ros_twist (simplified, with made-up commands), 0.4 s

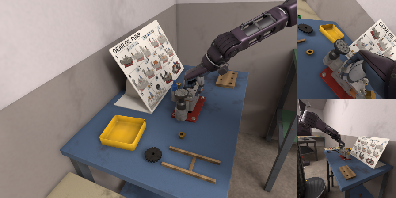R 438 -300 106, 0 0 -100, 98 17 0, 9, tips 13 26 104, 13 58 106, 6 36 62, -8 34 56, -18 32 50. Base. Camera 282 299 518, 41 -71 -57, -89 -44 -10

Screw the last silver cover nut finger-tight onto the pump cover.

twist: {linear: {x: 0.032, y: 0.039, z: -0.002}, angular: {x: 0.00, y: 0.00, z: 0.00}}
gripper: {position: 0.006}
thumb: {thumb_x: 0.000, thumb_y: 0.000, thumb_z: 0.000}
index: {index_x: 0.000, index_y: 0.000, index_z: 0.000}
middle: {middle_x: 0.000, middle_y: 0.000, middle_z: 0.000}
ring: {ring_x: 0.000, ring_y: 0.000, ring_z: 0.000}
little: {little_x: 0.000, little_y: 0.000, little_z: 0.000}
cmd_vel: {linear: {x: 0.000, y: -0.001}, angular: {z: -0.006}}
